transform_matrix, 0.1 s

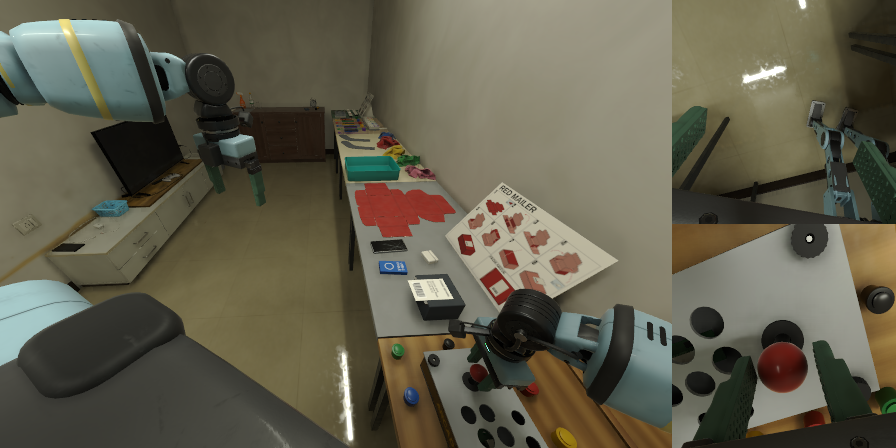R 448 -144 106, 0 0 -100, 92 40 0, 43. L 419 425 413, 0 0 -100, 0 -100 0, 110. Base. Camera 129 40 647, 72 37 -59, 45 -89 0
right matrix: -0.401 0.916 0.002 0.448 0.916 0.401 0.001 -0.144 0.000 0.002 -1.000 0.106; gripper: 0.043
left matrix: 1.000 0.001 0.003 0.419 0.001 -1.000 0.002 0.425 0.003 -0.002 -1.000 0.413; gripper: 0.110
base: 0.000 0.000 0.000

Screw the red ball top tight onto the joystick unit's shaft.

right matrix: -0.782 0.624 0.001 0.447 0.624 0.782 0.001 -0.144 0.000 0.001 -1.000 0.105
